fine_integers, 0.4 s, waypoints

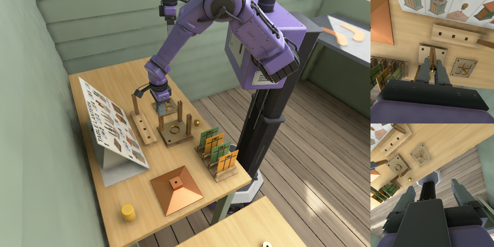R 395 -154 390, 0 0 -100, 0 -100 0, 94. L 457 145 187, 1 0 -100, 36 -93 0, 17. Base. Camera 428 821 806, -8 -69 -72, -100 9 2
39517,-15437,38974,-31407,14,13,9400,45667,14544,18720,30860,5705,91,1738,0,0,0

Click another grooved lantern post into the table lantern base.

39506,-15416,38980,-31415,15,-10,9400,42464,17695,17524,30931,5612,23,5,13,0,-2
